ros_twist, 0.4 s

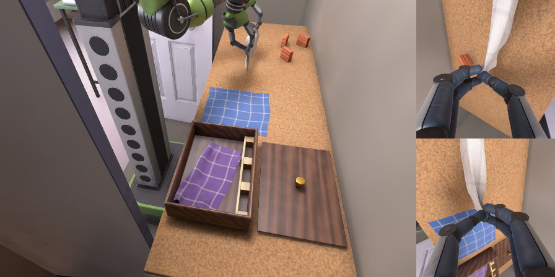R 319 157 986, 47 -1 -88, 88 -2 47, 0, tips 0 -8 143, 12 5 145, -12 5 145. L 332 348 987, 47 -1 -88, -88 3 -47, 0, tips 0 -2 142, 12 -15 144, -12 -12 146. Base. Camera 354 -759 1451, -14 66 -74, 98 20 0

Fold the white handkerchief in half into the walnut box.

right_twist: {linear: {x: 0.080, y: -0.101, z: 0.084}, angular: {x: -0.01, y: -0.19, z: 0.00}}
right_gripper: {position: 0.000}
right_thumb: {thumb_x: 0.000, thumb_y: 0.000, thumb_z: 0.000}
right_index: {index_x: 0.000, index_y: 0.000, index_z: 0.000}
right_middle: {middle_x: 0.000, middle_y: 0.000, middle_z: 0.000}
left_twist: {linear: {x: 0.070, y: -0.103, z: 0.083}, angular: {x: -0.01, y: -0.19, z: 0.00}}
left_gripper: {position: 0.000}
left_thumb: {thumb_x: 0.000, thumb_y: 0.000, thumb_z: 0.000}
left_index: {index_x: 0.000, index_y: 0.000, index_z: 0.000}
left_middle: {middle_x: 0.000, middle_y: 0.000, middle_z: 0.000}
cmd_vel: {linear: {x: 0.000, y: 0.000}, angular: {z: 0.000}}
